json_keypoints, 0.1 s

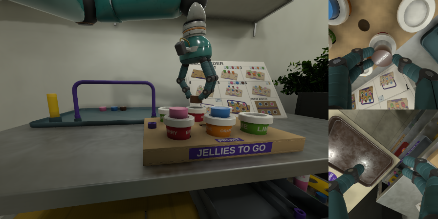R 420 -207 240, 0 0 -100, -1 100 0, 67, tips 0 -43 145, 12 42 146, -12 42 147. L 487 237 111, 14 0 -99, 0 100 0, 30, tips 0 24 145, 12 -23 147, -12 -24 147. Base. Head 43 9. Camera 164 63 122, 72 67 -16, 68 -73 0
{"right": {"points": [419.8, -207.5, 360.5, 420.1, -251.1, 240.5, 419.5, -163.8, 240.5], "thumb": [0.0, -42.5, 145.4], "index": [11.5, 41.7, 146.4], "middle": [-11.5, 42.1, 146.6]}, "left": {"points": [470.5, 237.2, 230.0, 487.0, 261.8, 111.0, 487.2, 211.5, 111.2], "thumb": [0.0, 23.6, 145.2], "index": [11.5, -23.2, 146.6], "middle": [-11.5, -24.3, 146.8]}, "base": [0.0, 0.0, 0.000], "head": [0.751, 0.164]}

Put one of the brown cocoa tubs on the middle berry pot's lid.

{"right": {"points": [420.0, -207.3, 360.4, 420.3, -251.3, 240.4, 419.6, -163.5, 240.4], "thumb": [0.0, -42.8, 145.4], "index": [11.5, 42.1, 146.4], "middle": [-11.5, 42.6, 146.5]}, "left": {"points": [470.4, 237.1, 216.0, 487.0, 254.3, 97.1, 487.1, 219.0, 97.2], "thumb": [0.0, 17.7, 143.6], "index": [11.5, -18.5, 145.5], "middle": [-11.5, -19.0, 145.7]}}
